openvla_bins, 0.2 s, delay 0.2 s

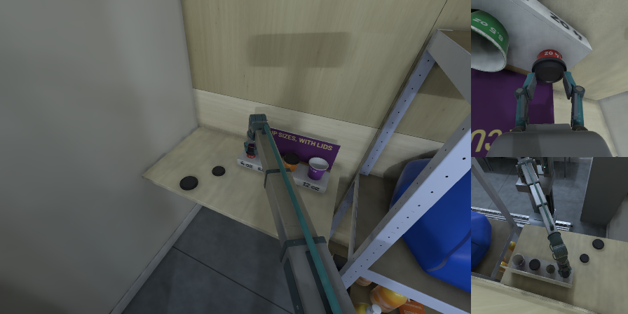R 89 -50 1121, -4 47 88, -99 7 -9, 50. Camera 783, 0 -76 -65

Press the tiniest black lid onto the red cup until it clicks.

128 128 128 127 129 127 105
